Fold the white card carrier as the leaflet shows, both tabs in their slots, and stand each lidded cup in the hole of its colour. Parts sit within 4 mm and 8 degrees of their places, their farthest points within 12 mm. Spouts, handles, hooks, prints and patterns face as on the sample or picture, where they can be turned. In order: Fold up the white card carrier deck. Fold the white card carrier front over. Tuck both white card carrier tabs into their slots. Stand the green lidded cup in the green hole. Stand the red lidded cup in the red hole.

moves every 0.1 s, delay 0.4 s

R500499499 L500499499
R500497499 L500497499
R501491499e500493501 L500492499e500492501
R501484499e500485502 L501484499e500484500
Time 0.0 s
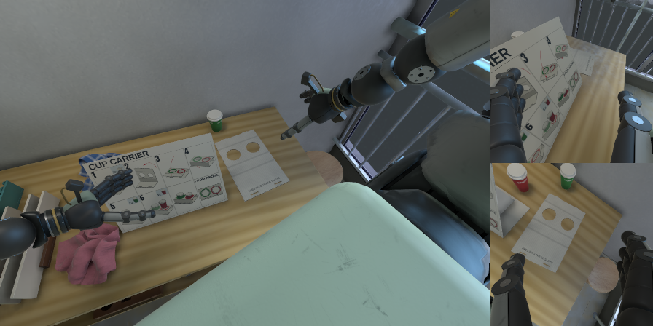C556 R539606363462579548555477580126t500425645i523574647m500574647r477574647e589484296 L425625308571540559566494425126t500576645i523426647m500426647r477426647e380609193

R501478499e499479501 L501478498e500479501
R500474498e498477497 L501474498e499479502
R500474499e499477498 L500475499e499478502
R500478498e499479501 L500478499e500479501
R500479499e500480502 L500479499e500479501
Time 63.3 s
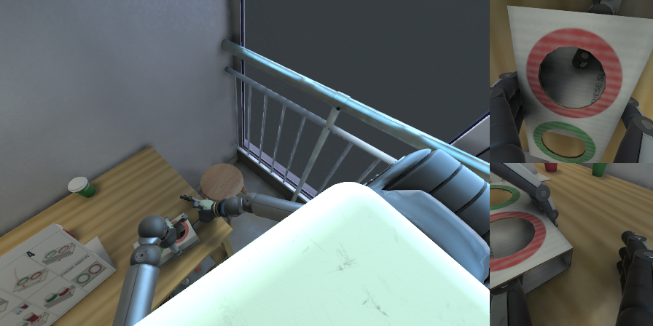C556 R436707325410543502495485599126t500425645i523574647m500574647r477574647e557636292 L425706300490599513561517422114t500566644i523436646m500435647r477434647e438640203

Lt500497501
L499502499t500496502
Li500502500r500503502
Rt500508504 Lt500495502m500502501
Rt500509504
Lt500497501r500501501
L499503500t500496501i500502501m500504501
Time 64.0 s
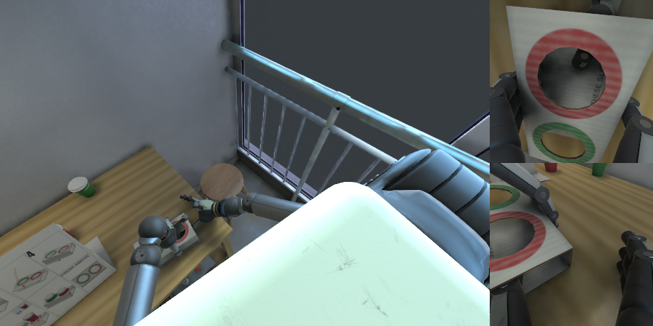C556 R436707325410543503496485599126t500425645i523574647m500574647r477574647e557636291 L426707300490599513561516422115t500568645i523435647m500435646r477432647e438640203

L498503501t500493502i500504501m500505501r500504501
R504512500509503497500t500508503 Lt500492502r500505501
R507506499509505497500 Lt500491502r500505501
R510501499509507497500t500507502 Lr500503501
R512496501508507497500t500505502e518500485 Lt500493501r500502500
R517493505506505498500t500503501e519497493 Lt500494501r500501500
R523493512t500501500e521494500 Lt500495501i500502500m500502500
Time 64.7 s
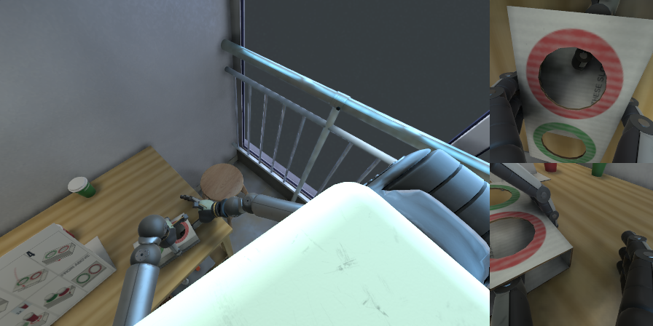C556 R437707325410543504497484599126t500426646i523574647m500574647r477574647e559637289 L425707300490599513561516422113t500567645i523437647m500436647r477433647e438640204

R526493515503501499500t500496498e521492505 Lt500496501i500501500
R525492513501500498500t500494498 Lt500497500m500501500r500500501
R520482505500500495500t500494498 Lt500498500i500500501r500499500
R513471494499500492500 Li500499500m500500501
R503468484499500490500 Lt500499501
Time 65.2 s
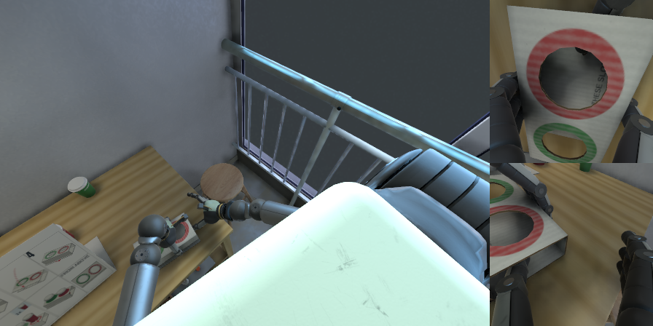C556 R446704328412546515505478597125t500431648i523574647m500574647r477574647e570635286 L426707300490599513561516422112t500566645i523437647m500437646r477433647e439640203

R495474479499500489500
R486484476498500490500 Lt500498501i500501500r500501500
R478494473498500490500 Lt500496501i500502500m500503500r500502500
R478501476499500491500 Lt500495501
R484504482499500494500 Li500502501r500502501
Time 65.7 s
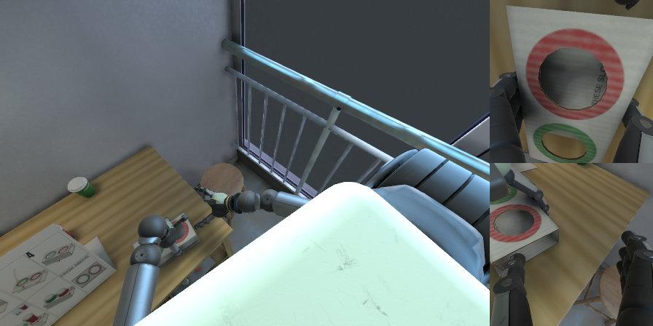C556 R453693326419557514502479598126t500425645i523574647m500574647r477574647e579631287 L426707300490599513561516422115t500567645i523436647m500435647r477432647e439640203

R491507490499500496500
R496509495500500497500 Lt500496501i500501501r500501501
R499510499 Lt500497501i500501500m500501500
R500508499
R501508499
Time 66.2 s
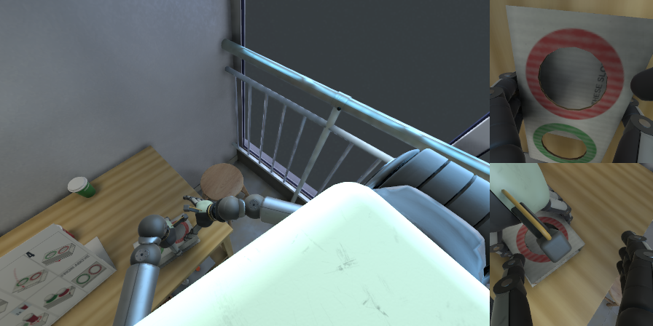C556 R445691315429569513499481598126t500424645i523574647m500574647r477574647e570635284 L426707300490599513561516422113t500567645i523436647m500436646r477432647e439640203

R500509500 Lm500501501
R500512500t500501500
R501514499
R501515498 Lt500499500m500501500r500501500
R501517498t500503501 Lt500501500i500500501m500500499r500500501
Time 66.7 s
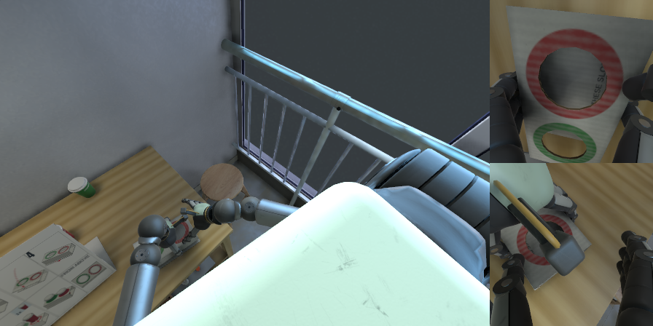C556 R443695315430570512499483598126t500424645i523574647m500574647r477574647e568636284 L426707300490599513561516422113t500567645i523436647m500436646r477432647e439640203

R501517498 Li500499500r500499500
Rt500505502 Lt500501500i500499500m500499500r500499500
Lt500502500i500499500m500498500r500499500
Rt500506503 Lt500503500i500498500m500498500r500498500
Lt500507500i500494500m500494500r500497500
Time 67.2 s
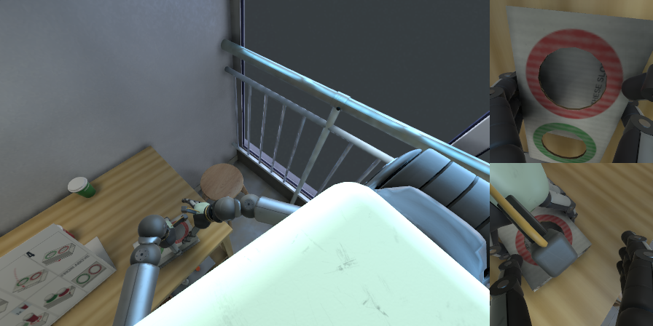C556 R443696316429570509499487599126t500422643i523574647m500574647r477574647e567636285 L425707300490599513561516422114t500567645i523436647m500435646r477431647e438640204

Rt500506503 Lt500510499m500493501
Rt500507504 Lt500510499i500494500m500494501
Lt500509498r500499500
Rt500508504 Lt500501500
Lt500497501
